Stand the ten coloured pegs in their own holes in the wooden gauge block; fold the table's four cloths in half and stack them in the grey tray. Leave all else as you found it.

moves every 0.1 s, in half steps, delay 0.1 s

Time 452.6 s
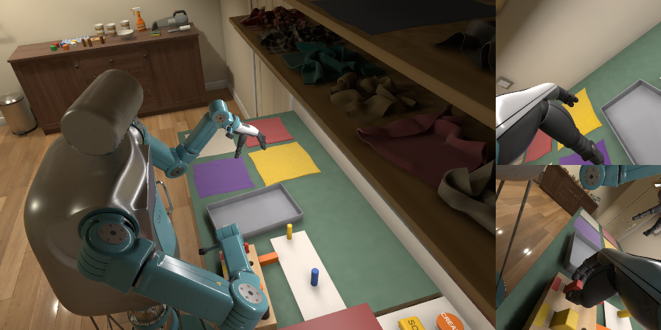C538 R469744446500600505491495599023t515529625i521565625m504567625e486678351 L489701531500600499411500454096t515512623i521394624m504394625e415703518

hold
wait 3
R500496500
R500488500
R500476500
R500464500
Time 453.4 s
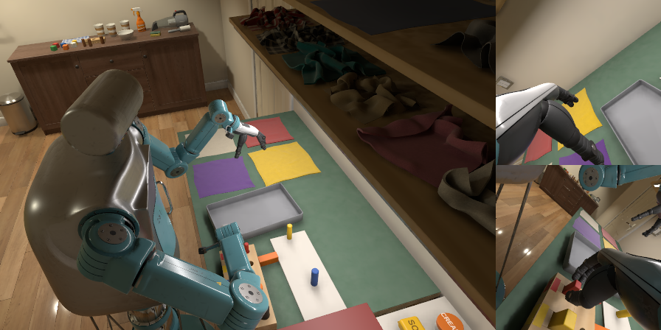C538 R469742446500600505491495599023t515528625i521566625m504566625e486677351 L489701531500600499411500454096t515512623i521394624m504394625e415703518

R500464500
R500470500
R498482501
hold
R500498500
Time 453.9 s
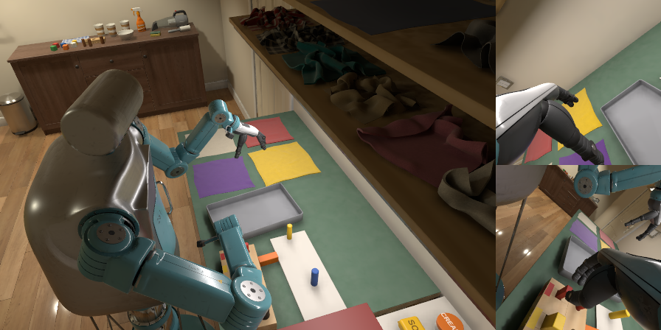C538 R468735446500600505491495599023t515528625i521566625m504566625e488674350 L489701531500600499411500454096t515512623i521394624m504394625e415703518

hold
hold
R510500506500504500500t500498500i500502500m500502500
R521498509500508500500t500492500i500507500m500507500
R533496514498512501500
R543496520498518501500
